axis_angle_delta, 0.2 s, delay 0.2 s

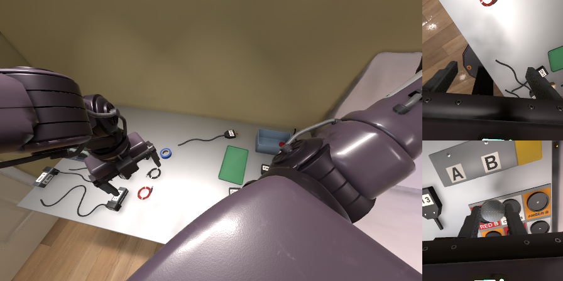R 33 -585 870, 0 0 -100, -91 -41 0, 39. L 374 -37 1121, 0 0 -100, 0 -100 0, 110. Base. Camera 107 -56 1494, 45 -44 -78, -69 -72 0

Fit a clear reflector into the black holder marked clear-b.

right position: -5.2 1.7 -2.3; rotation: 0.04 -0.01 -1.00 2.2; gripper: 2.7
left position: 0.0 0.0 0.0; rotation: -0.44 -0.90 0.05 0.1
base: 0.0 0.0 0.0
